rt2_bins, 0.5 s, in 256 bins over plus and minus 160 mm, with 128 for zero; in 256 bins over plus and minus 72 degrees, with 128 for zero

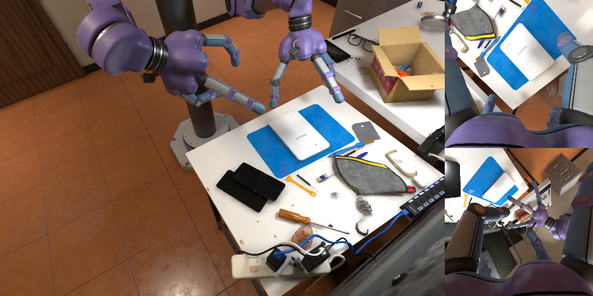R 643 -22 308, -15 74 -65, -15 63 76, 60, tips 0 -40 179, 143 0 161, 0 40 179, -146 0 158. L 635 225 154, 38 -2 -92, 5 -100 4, 193, tips 0 107 179, 146 0 158, 0 -105 179, -145 0 158. Camera 1114 -172 689, -58 14 -80, 36 93 -10

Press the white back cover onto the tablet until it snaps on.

0 128 128 128 128 128 128 176 128 128 128 128 128 128 128 128 128 128 128 128 124 130 135 127 125 128 0 128 127 128 128 128 128 128 128 128 127 128 127
